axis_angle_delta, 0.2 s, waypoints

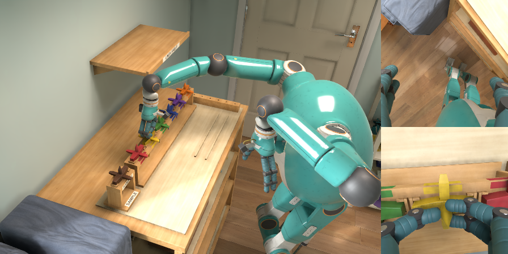R 653 -79 144, 6 6 -100, 40 91 8, 5, tips 0 -13 129, 12 9 130, -12 10 130. L 301 300 292, 0 0 -100, 34 -94 0, 126, tips 0 75 145, 12 -74 147, -12 -74 147. Base. Camera 588 1131 1063, -7 -81 -59, -100 5 4

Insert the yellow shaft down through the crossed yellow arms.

right position: 0.0 0.0 0.0; gripper: 1.2; thumb: 0.0 -0.4 0.0; index: 0.0 0.5 0.0; middle: 0.0 0.4 0.0
left position: 0.0 0.0 0.0
